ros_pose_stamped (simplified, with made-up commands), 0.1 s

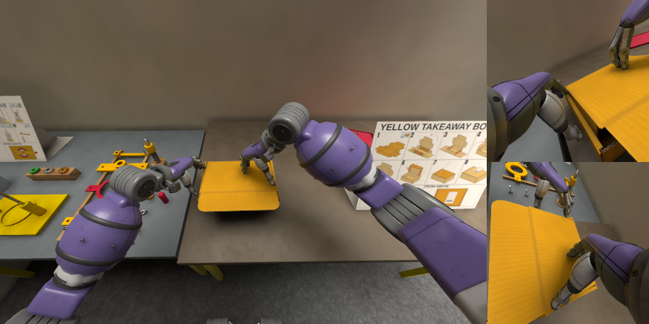R 473 -51 903, -16 -17 -97, 65 72 -23, 96, tips 15 -12 123, 21 96 127, 4 106 125, -12 107 122. L 494 147 859, 13 -31 -94, -97 13 -18, 85, tips 15 3 125, 20 -97 125, 4 -96 125, -12 -97 122. Base. Head -1 48. Camera 160 -2 1320, 66 -1 -75, -2 -100 0
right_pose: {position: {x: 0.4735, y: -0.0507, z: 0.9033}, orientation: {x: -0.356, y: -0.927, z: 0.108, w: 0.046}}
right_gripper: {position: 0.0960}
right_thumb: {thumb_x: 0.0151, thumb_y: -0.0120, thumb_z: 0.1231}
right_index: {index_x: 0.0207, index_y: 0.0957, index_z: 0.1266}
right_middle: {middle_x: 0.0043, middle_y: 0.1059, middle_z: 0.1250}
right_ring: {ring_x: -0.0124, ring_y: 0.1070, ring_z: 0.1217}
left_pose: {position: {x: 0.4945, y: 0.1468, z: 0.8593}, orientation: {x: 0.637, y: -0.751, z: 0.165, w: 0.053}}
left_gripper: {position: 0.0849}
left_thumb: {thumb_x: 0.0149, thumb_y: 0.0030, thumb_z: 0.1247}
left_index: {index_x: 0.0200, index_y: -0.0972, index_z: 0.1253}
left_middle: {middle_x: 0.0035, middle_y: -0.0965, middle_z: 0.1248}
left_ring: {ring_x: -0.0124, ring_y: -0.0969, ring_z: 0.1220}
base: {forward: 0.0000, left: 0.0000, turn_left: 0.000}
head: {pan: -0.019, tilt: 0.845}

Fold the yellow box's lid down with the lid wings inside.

right_pose: {position: {x: 0.5020, y: -0.0406, z: 0.8931}, orientation: {x: -0.398, y: -0.912, z: 0.088, w: 0.039}}
right_gripper: {position: 0.0955}
right_thumb: {thumb_x: 0.0154, thumb_y: -0.0118, thumb_z: 0.1224}
right_index: {index_x: 0.0207, index_y: 0.0987, index_z: 0.1254}
right_middle: {middle_x: 0.0043, middle_y: 0.1060, middle_z: 0.1250}
right_ring: {ring_x: -0.0123, ring_y: 0.1068, ring_z: 0.1217}
left_pose: {position: {x: 0.4924, y: 0.1484, z: 0.8500}, orientation: {x: 0.641, y: -0.750, z: 0.149, w: 0.065}}
left_gripper: {position: 0.0698}
left_thumb: {thumb_x: 0.0152, thumb_y: 0.0034, thumb_z: 0.1248}
left_index: {index_x: 0.0178, index_y: -0.0833, index_z: 0.1270}
left_middle: {middle_x: 0.0036, middle_y: -0.0967, middle_z: 0.1248}
left_ring: {ring_x: -0.0124, ring_y: -0.0971, ring_z: 0.1220}
